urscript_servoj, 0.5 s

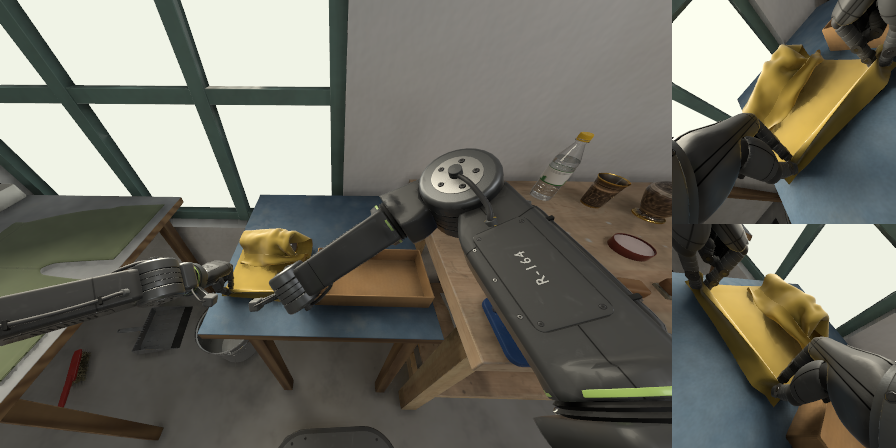R joints 100 -1 -123 107 -131 66 -65, 440 91 24, 1 0 -100, 98 19 1, 0, tips 12 32 105, 14 42 105, 5 37 53, -8 35 48, -18 34 43. L joints 87 75 -113 125 41 -44 57, 454 261 24, 0 -1 -100, -97 26 0, 0, tips 13 -30 105, 14 -41 105, 5 -38 53, -8 -35 47, -18 -35 43. Torso joints 667. Base. Camera 137 -1 542, 73 -3 -69, -4 -100 0
servoj([1.7431, -0.0108, -2.1396, 1.8649, -2.2900, 1.1448, -1.1417]) # right
rq_move(255) # right
set_thumb([0.012, 0.032, 0.105]) # right
set_index([0.014, 0.042, 0.105]) # right
set_middle([0.005, 0.037, 0.053]) # right
set_ring([-0.008, 0.035, 0.048]) # right
set_little([-0.018, 0.034, 0.043]) # right
servoj([1.5216, 1.3010, -1.9686, 2.1848, 0.7160, -0.7667, 1.0033]) # left
rq_move(255) # left
set_thumb([0.013, -0.030, 0.105]) # left
set_index([0.014, -0.041, 0.105]) # left
set_middle([0.005, -0.038, 0.053]) # left
set_ring([-0.008, -0.035, 0.047]) # left
set_little([-0.018, -0.035, 0.043]) # left
set_torso([0.667])
set_base([0.000, 0.000, 0.0000])

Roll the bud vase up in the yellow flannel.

servoj([1.7605, -0.0014, -2.1301, 1.8633, -2.2713, 1.1390, -1.1616]) # right
set_thumb([0.015, 0.052, 0.097]) # right
set_index([0.018, 0.024, 0.097]) # right
set_ring([-0.008, 0.036, 0.047]) # right
set_little([-0.018, 0.035, 0.043]) # right
servoj([1.5347, 1.3013, -1.9568, 2.1818, 0.7378, -0.7768, 0.9936]) # left
rq_move(254) # left
set_thumb([0.015, -0.051, 0.097]) # left
set_index([0.018, -0.022, 0.095]) # left
set_middle([0.005, -0.037, 0.053]) # left
set_ring([-0.009, -0.036, 0.046]) # left
set_little([-0.018, -0.034, 0.043]) # left
set_base([0.000, 0.000, -0.0001])
